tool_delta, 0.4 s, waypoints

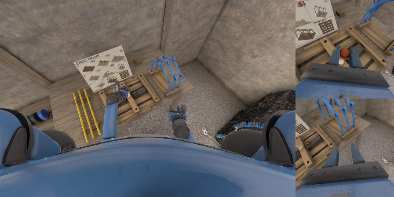R 181 648 262, 8 58 81, 100 -1 -9, 40. L -173 705 454, 22 58 79, 96 0 -27, 31. Base. Head 0 63. Camera 874, 0 89 45, 100 0 0

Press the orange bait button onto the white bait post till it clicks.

R500500500 L492500505500499500523 B500500500 E499500
